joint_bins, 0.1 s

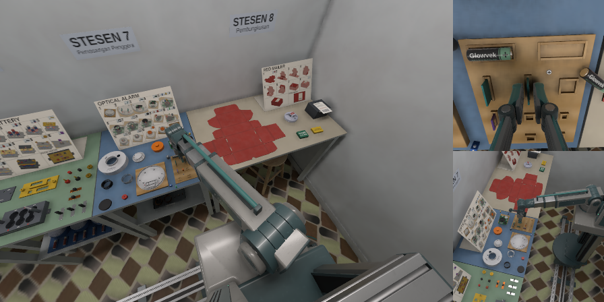R joints -19 82 72 56 0 -82 19, 600 191 31, 0 0 -100, 0 -100 0, 13. Torso joints 630. Base. Camera 24 144 830, 55 -21 -81, -35 -94 0

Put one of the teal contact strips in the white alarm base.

128 128 128 128 128 128 128 0 128 128 128 128
